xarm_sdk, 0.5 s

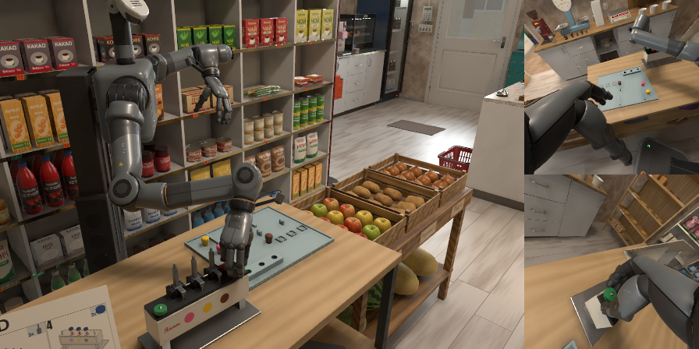R 355 -654 995, -1 -1 -100, -46 -89 1, 29, tips 17 24 123, 26 70 125, 6 69 125, -13 40 65. L 321 -35 1219, -37 -12 -92, -69 69 19, 96, tips 17 13 122, 29 -106 123, 6 -107 125, -18 -107 121. Base. Camera 262 -1512 1616, 16 90 -40, 99 -17 0
right.set_servo_cartesian([355.1, -653.9, 995.3, 179.4, 0.1, -27.2])
right.set_gripper_position(256)
right.move_thumb(16.8, 24.2, 123.3)
right.move_index(25.6, 69.8, 124.9)
right.move_middle(5.6, 69.5, 124.6)
right.move_ring(-13.1, 40.1, 65.0)
left.set_servo_cartesian([320.7, -34.9, 1219.1, 168.5, -19.5, -131.1])
left.set_gripper_position(850)
left.move_thumb(16.9, 12.6, 122.0)
left.move_index(29.1, -106.0, 123.5)
left.move_middle(5.6, -106.9, 124.6)
left.move_ring(-18.0, -107.0, 121.0)
base.move(0.0, 0.0, 0.0)

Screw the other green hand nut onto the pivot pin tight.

right.set_servo_cartesian([354.1, -654.1, 996.0, 180.0, 0.1, 18.8])
right.set_gripper_position(249)
right.move_thumb(17.1, 24.3, 123.3)
right.move_index(25.3, 69.4, 124.8)
right.move_middle(5.6, 68.5, 124.6)
right.move_ring(-13.2, 39.9, 66.1)
left.set_servo_cartesian([320.0, -34.9, 1219.4, 168.5, -19.5, -131.1])
